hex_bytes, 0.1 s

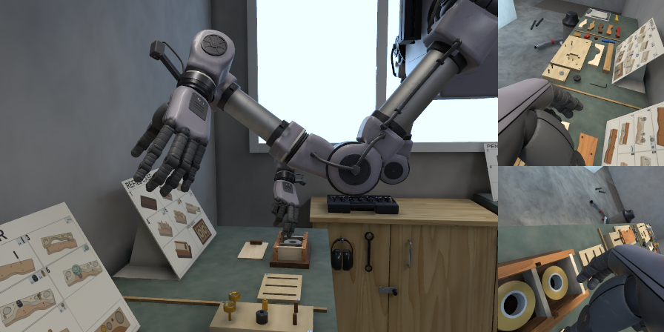R 91 346 1213, -35 94 -5, 28 6 -96, 79, tips 15 1 126, 25 94 126, 5 96 125, -11 40 66, -27 37 60. L -162 73 613, -64 77 -3, -35 -25 90, 96, tips 15 12 123, 26 -105 124, 5 -106 125, -16 -106 122, -40 -102 103. Base. Camera 439, 0 13 99, 100 2 0

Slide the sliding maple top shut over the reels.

7C475481B8218558D14A08008008007FC7D58018007D4800800800800800800800800800800800800800000800800800800800800800800800800800800800800800800800800
